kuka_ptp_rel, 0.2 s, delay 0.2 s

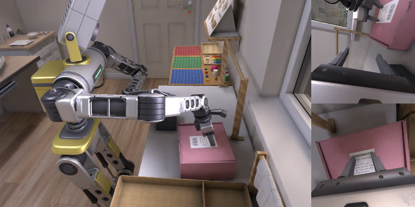R joints 93 10 -119 70 -95 55 63, 574 -47 118, 32 1 -95, 4 -100 0, 47. L joints 41 38 -91 136 -36 -96 -5, 397 97 208, 97 -2 -24, -24 1 -97, 81. Torso joints 435. Base. Camera 418 -803 810, -9 83 -55, 100 6 -6

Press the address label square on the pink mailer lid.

R: PTP_REL {A1 0.46, A2 0.67, A3 -0.44, A4 2.52, A5 -1.06, A6 -0.13, A7 2.12}
